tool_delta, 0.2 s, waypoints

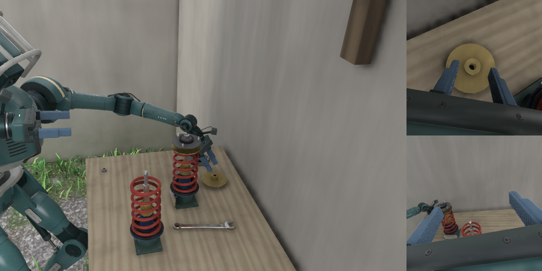R -330 487 888, 95 7 32, 32 -11 -94, 110. L 90 925 1374, 52 81 -25, -42 0 -91, 49. Base. Camera 1005, 3 49 87, 100 -6 0

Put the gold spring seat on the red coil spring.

L499500501500500500500 B500500500
